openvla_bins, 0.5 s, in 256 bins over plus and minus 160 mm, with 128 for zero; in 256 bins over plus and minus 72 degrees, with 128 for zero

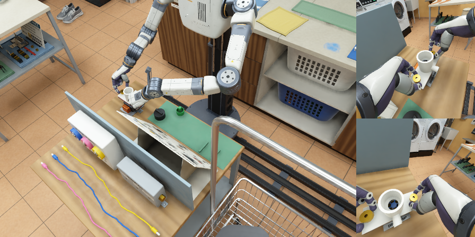R -297 -148 1485, 12 88 46, -99 13 -1, 14, tips 15 26 124, 15 66 125, 6 45 63, -10 43 56, -22 42 51. L -203 -88 1429, 1 22 97, 98 -19 3, 13, tips 14 -28 124, 15 -68 125, 7 -45 63, -11 -42 56, -22 -42 51. Base. Camera 1146, -8 -60 -79

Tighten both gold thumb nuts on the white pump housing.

127 130 128 122 86 73 47 128 128 128 128 129 128 128 127 134 128 126 132 128 127 131 128 128 128 121 86 73 43 128 128 128 128 128 128 128 128 128 128 128 128 128 128 128 128 128 128
